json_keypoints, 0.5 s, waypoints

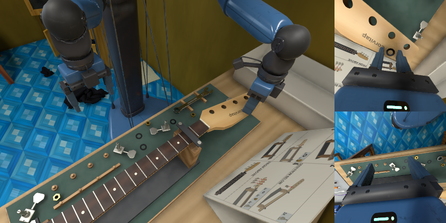R 295 -354 193, 0 0 -100, 0 100 0, 94. L 597 19 159, 0 0 -100, -20 98 0, 35. Base. Camera 697 -456 605, -44 44 -78, 66 75 6
{"right": {"points": [295.1, -353.7, 312.9, 295.1, -410.7, 192.9, 295.2, -296.7, 192.9]}, "left": {"points": [597.7, 19.1, 279.0, 591.9, 46.3, 159.1, 602.8, -7.9, 159.0]}, "base": [0.0, 0.0, 0.000]}

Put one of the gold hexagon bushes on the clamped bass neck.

{"right": {"points": [295.1, -353.7, 312.9, 295.2, -410.7, 192.9, 295.3, -296.7, 192.9]}, "left": {"points": [579.6, 34.9, 303.7, 584.0, 59.1, 183.8, 583.4, 10.8, 183.7]}, "base": [0.5, 0.2, -0.001]}
